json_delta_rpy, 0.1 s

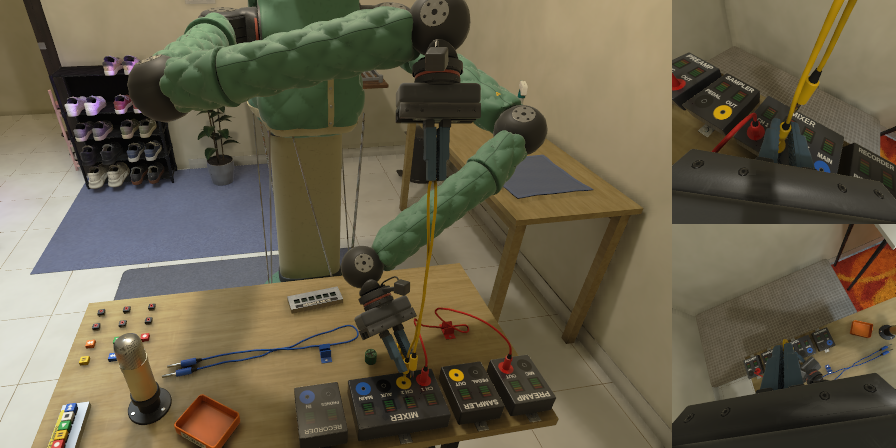R 944 80 522, 53 -9 -85, -17 -99 0, 3. L 939 78 102, 76 28 -59, 35 -94 0, 13. Base. Camera 1482 -157 817, -82 14 -56, 17 99 1

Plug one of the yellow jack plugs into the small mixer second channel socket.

{"right": {"grip": 0.00}, "left": {"grip": 0.00}}
